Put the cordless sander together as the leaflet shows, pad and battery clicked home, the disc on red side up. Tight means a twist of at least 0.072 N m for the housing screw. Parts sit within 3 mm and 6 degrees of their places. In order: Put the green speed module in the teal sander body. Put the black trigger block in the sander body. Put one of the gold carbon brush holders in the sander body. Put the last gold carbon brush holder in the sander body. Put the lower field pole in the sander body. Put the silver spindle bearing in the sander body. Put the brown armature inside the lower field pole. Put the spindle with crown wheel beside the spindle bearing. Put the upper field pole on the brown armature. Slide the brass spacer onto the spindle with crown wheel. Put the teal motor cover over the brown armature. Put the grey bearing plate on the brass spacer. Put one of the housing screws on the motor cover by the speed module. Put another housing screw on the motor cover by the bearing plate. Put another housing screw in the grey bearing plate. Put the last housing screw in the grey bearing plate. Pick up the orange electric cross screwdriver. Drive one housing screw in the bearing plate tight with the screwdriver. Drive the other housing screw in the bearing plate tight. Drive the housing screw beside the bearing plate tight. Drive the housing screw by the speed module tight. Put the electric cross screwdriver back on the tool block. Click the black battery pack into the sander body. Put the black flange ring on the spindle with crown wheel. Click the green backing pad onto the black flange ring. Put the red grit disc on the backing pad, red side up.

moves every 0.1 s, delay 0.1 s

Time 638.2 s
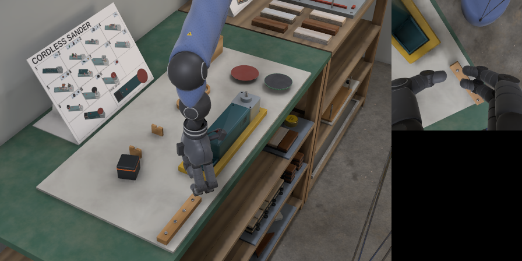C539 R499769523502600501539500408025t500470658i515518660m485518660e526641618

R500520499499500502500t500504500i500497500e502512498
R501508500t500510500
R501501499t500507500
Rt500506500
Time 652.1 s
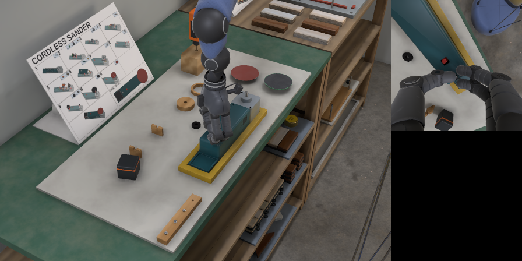C539 R512761570500600500539500408000t500487659i515508659m485511660e541615655

R500499497
R501499498
R502499500
R502500500
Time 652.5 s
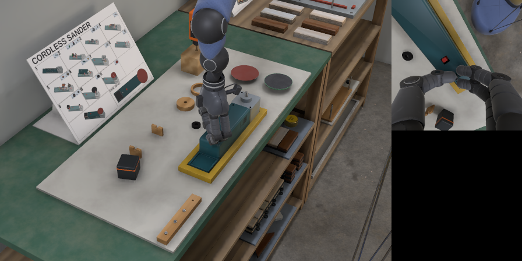C539 R512761570500600500539500408000t500487659i515508659m485511660e540615655

hold
R501501499
hold
hold
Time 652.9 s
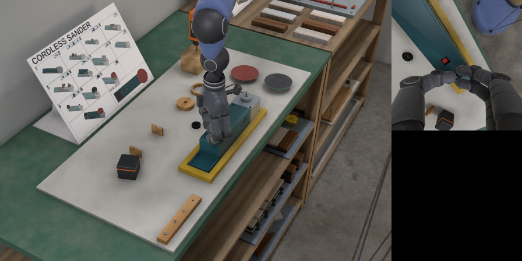C539 R512761570500600500539500408000t500487659i515508659m485511660e541616655

hold
hold
hold
hold
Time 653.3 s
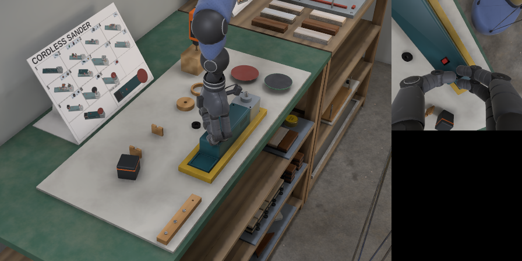C539 R512762570500600500539500408000t500487659i515508659m485511661e541616655

R501498498
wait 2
Rt500501500m500498499
Rm500499500
Rt500499500i500501500m500501500
Rt500497500i500503500m500503500
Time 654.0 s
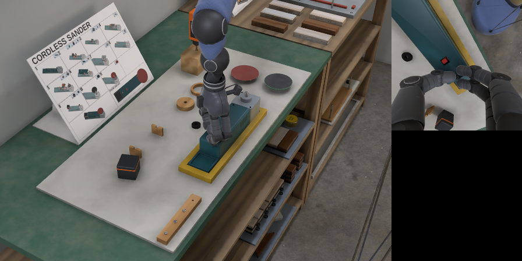C539 R512761570500600500539500408001t500486659i515509659m485511661e540616655

Rt500496499i500504500m500505500
Ri500506501m500505500
Ri500505501
Rt500499500i500504500
Ri500502500
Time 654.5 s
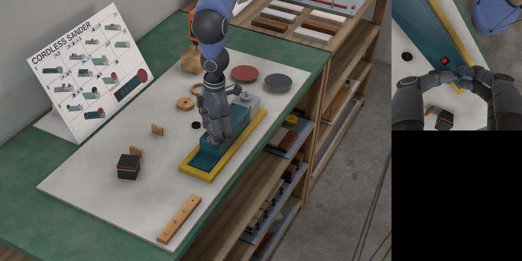C539 R512761570500600500539500408010t500483658i515515660m485516661e540616655

hold
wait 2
R500496499
R500494499
R501490499
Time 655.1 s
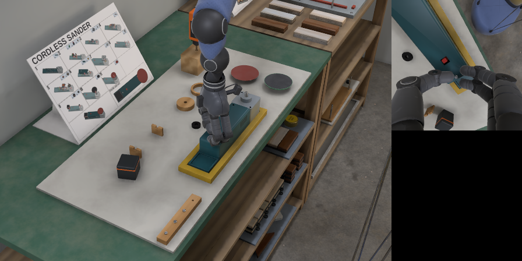C539 R512760570500600500539500408011t500482659i515516660m485516661e541615655

R501489498
R501492498
R501496499
hold
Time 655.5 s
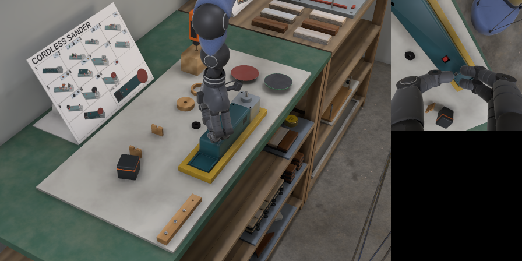C539 R512758570500600500539500408011t500482659i515516660m485516661e541613656

hold
R496499487t500501500m500499499
R492499474i500499500e485502479
R488499459m500499500e479504466
R485499449e475506457
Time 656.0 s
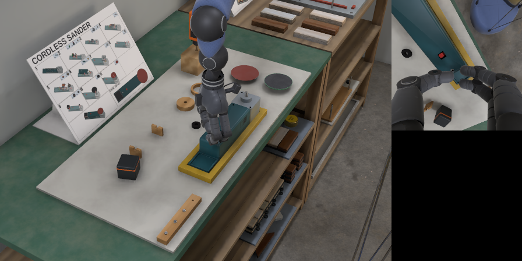C539 R510758565500600500539500408010t500483659i515515660m485516660e538614652

R483500444
R483500445
R484499446e480508453
R484500446e482506451
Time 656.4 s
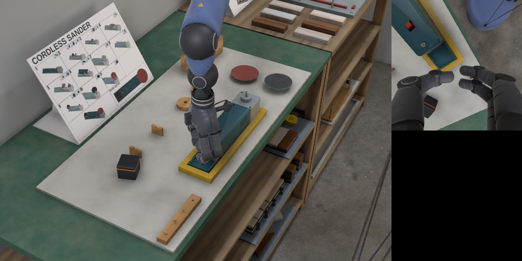C539 R502758541501600500539500408009t500483659i515515660m485515660e526617628

R484503447e484508451
R484509449
R488525456
R490534467
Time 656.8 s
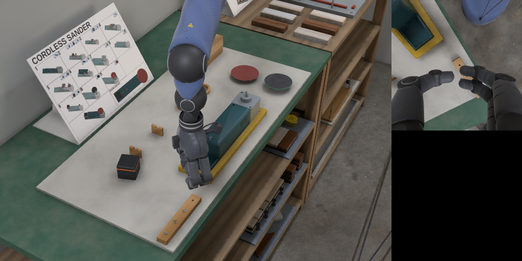C539 R496760522501600500539500408009t500483659i515515660m485515660e521620612

R495534482
R499525493
R501512500
R501504500
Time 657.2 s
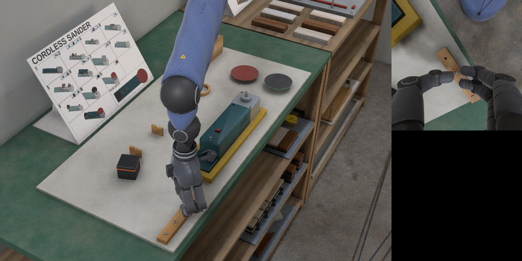C539 R493773513501600501539500408009t500483659i515515660m485515660e520631602

hold
hold
hold
hold
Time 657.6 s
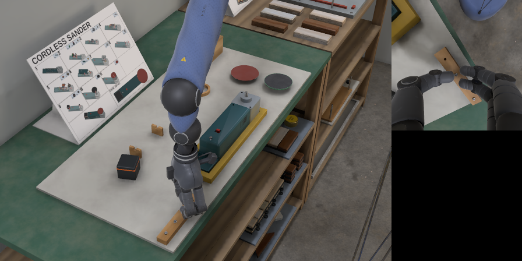C539 R493774513500600500539500408009t500483659i515515660m485515660e520632602

hold
R501500500
hold
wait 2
R501503499500499500500
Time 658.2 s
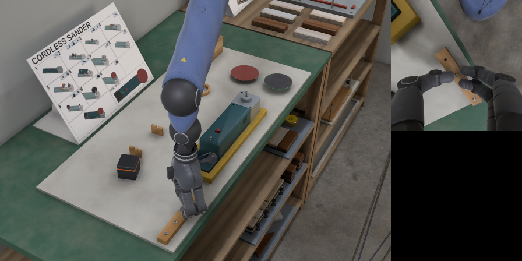C539 R493775513500600500539500408009t500483659i515515660m485515660e520632602

R501507499e500503498
R501507499
R501503499
R501501498
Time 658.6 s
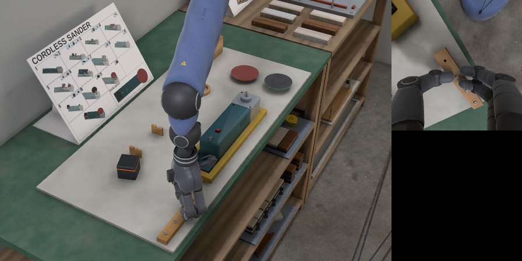C539 R493777514501600500540500408009t500483659i515515660m485515660e520633601

hold
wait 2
Rt500505500i500495500m500495500
hold
Ri500495500m500495500
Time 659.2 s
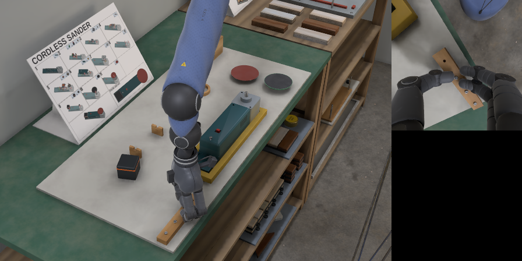C539 R494778513501600500540500408004t500486659i515513660m485513660e520633601

Rt500504500i500495500m500495500
Rt500500499i500500499m500499499
Rt500502498i500500499m500498498
Ri500500499
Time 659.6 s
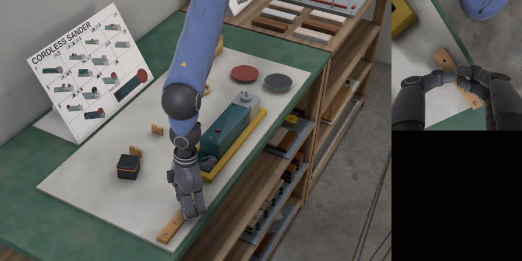C539 R493777513500600500540500408000t500488659i515508660m485511661e520633601

Rt500503499i500498500m500497499
R501499499
Ri500499500
R501498499
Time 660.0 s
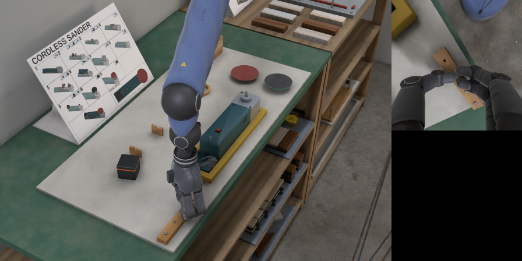C539 R493778514500600500540500408000t500488659i515507659m485510661e520633601

R501496499t500502499
R501494499
R501495499t500502499
Rm500498499
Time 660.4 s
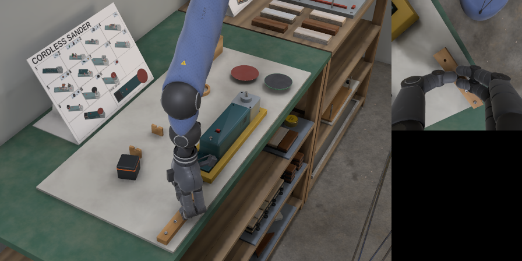C539 R493776514500600500540500408000t500489658i515507659m485509660e520632601

hold
R501499499
hold
hold
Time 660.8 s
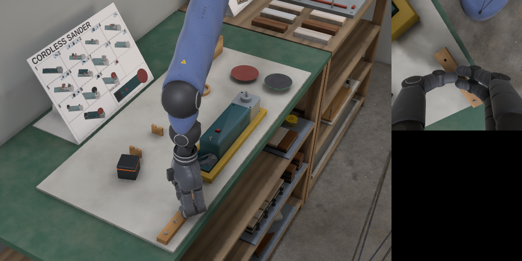C539 R493776514500600500540500408000t500490658i515507659m485508659e520632601

Rt500497500i500503500m500503500
Rt500494501i500507501m500506501
Rt500494501i500507501m500507501
hold
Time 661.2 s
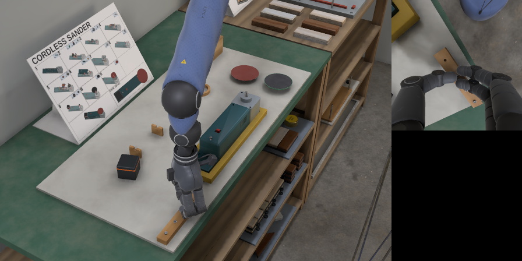C539 R494776514500600500540500408000t500488658i515510659m485510660e520632601

hold
hold
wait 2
R501499498500501501500
hold
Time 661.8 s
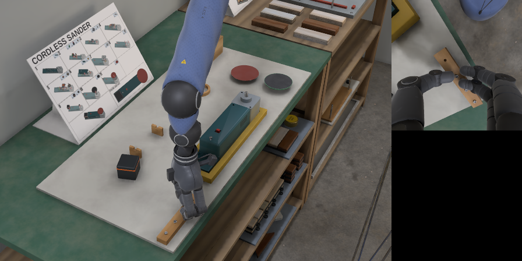C539 R493776514500600500540500408008t500484659i515515660m485515660e520632601

hold
hold
R502501500
R502503501500499499500
R502503500
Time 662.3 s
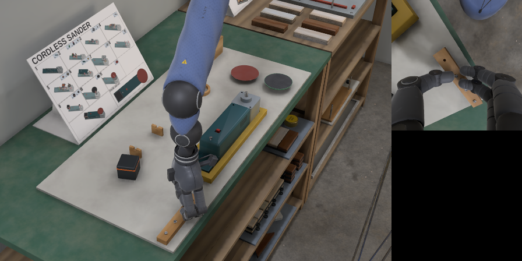C539 R494777514500600500539500408008t500484659i515515660m485515660e520633602

R501501499
hold
hold
hold
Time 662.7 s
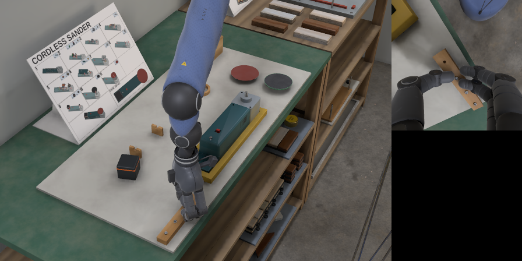C539 R494778514501600500540499408008t500484659i515515660m485515660e520633602

R500498499
R499497500
hold
R501500499
hold
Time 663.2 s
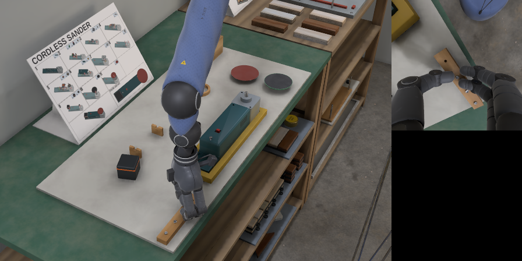C539 R494777514501600500540499408008t500484659i515515660m485515660e520633602

hold
R500499499
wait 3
R501498499
R502497499
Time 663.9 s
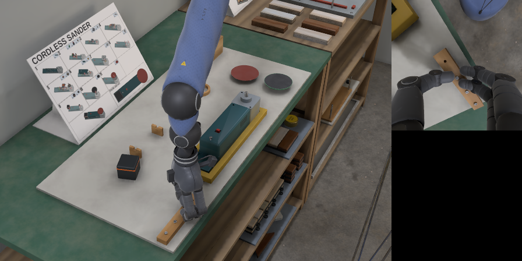C539 R494778514501600500540499408008t500484659i515515660m485515660e520633602

hold
R501500499
hold
hold
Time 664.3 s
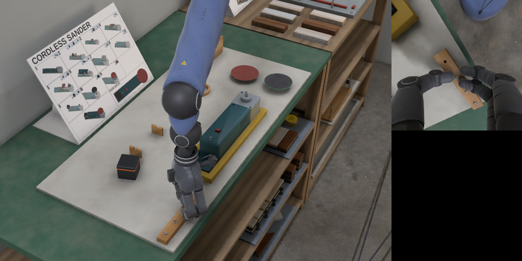C539 R494777514501600500540499408008t500484659i515515660m485515660e520633602

hold
Rt500506500i500496500m500495500
Ri500495500
Rt500506500i500495500m500495500
Rt500501500i500495500m500498500
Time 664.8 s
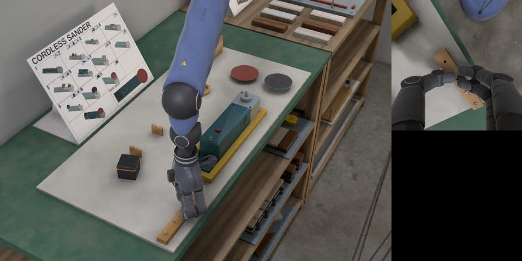C539 R494777514501600500540499408001t500488659i515511660m485512661e520633602

R501500499t500501498i500500499m500498498
Rt500502497i500500498m500496497
Ri500500499m500497498
Rt500504498m500496498
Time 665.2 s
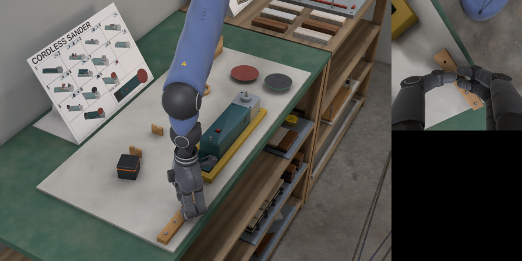C539 R494778514501600500540499408000t500488659i515509659m485511660e520633602

Ri500499500
hold
hold
R501498499t500503498
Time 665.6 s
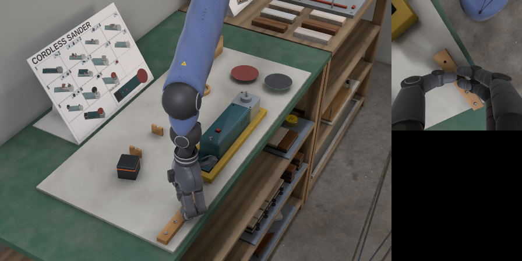C539 R494778514501600500540499408000t500488659i515508659m485512660e520633602

R500496498
R500495498t500502499
R501495499m500496499
R501496499
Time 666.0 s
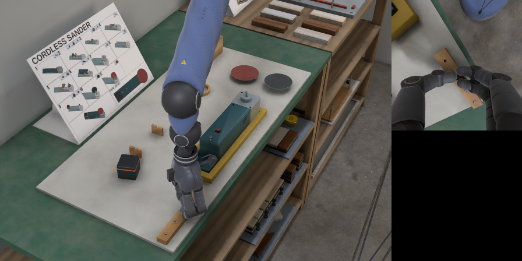C539 R494777514501600500540499408000t500488659i515508659m485512661e520633602

Ri500501501
hold
hold
R501486500
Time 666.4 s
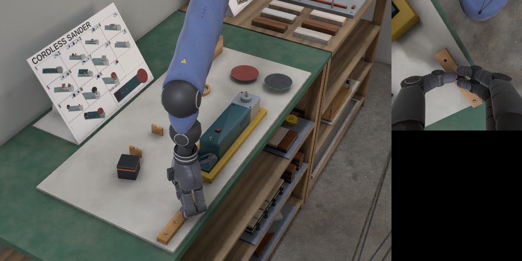C539 R494776514501600500540499408000t500488659i515509660m485511661e520632602

R502472501e499482506
R504456507501500500500m500497498e499469511
R508451515501500499500e501465518
R512456528502500497500
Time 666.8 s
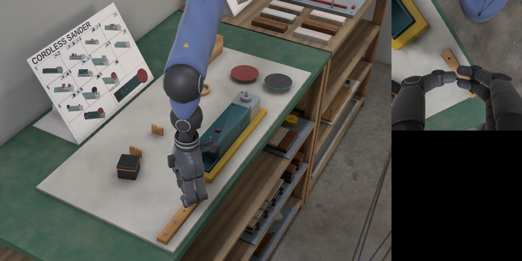C539 R495764516500600500540500408000t500488659i515509660m485511661e520625605

R516468541502501495500
R519484550502501494500
R519493554503500493500e512492539
R520499555504500492500e511492534
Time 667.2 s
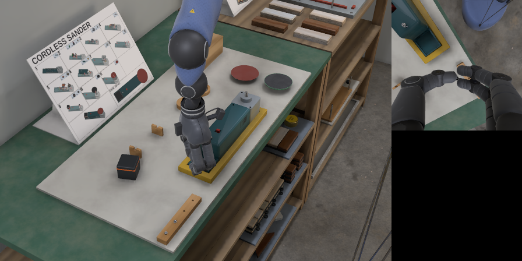C539 R502752537507600503539500408000t500488659i515509660m485511661e525614624

R521500554504500492500e512493533
R521499553504500492500
R521500555504500491500
R520499554504500491500
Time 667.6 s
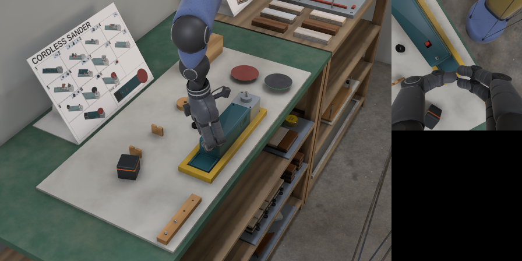C539 R509752557516598507539500408000t500488659i515509660m485511661e529611635

R520499554504500492500e514494527
R520499555504500492500
R520499554504500492500
R521499554504500492500m500496497
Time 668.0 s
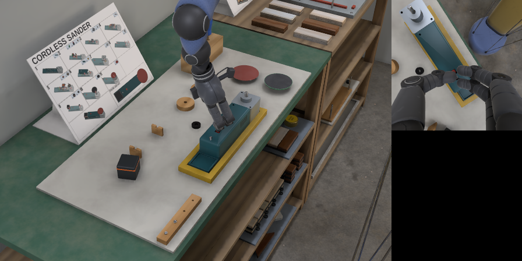C539 R518752580527595512539500408000t500488659i515509660m485511661e536609647

R521499553504500493500e515495523
R520501554504500494500e516495524
R519505551503500495500e516500522
R515510537502500496500
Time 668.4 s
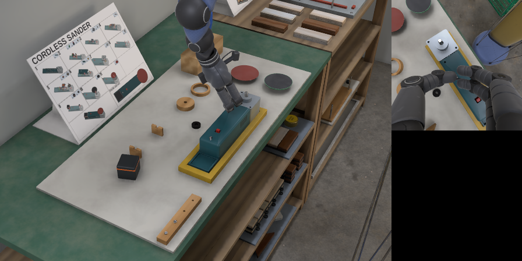C539 R526753603536592516539500408000t500488659i515509660m485511661e543607659

R509512520
R504508507501499499500
hold
hold
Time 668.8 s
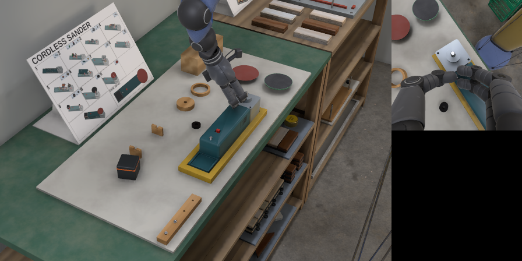C539 R529757611539591517540500408000t500488659i515509660m485511661e546610663

hold
R501499499
hold
R501500499
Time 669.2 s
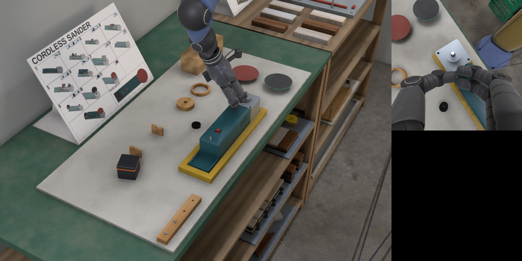C539 R529757611539591517540500408000t500488659i515509660m485511661e546609663

R501502498
R501503498
R500503498
hold
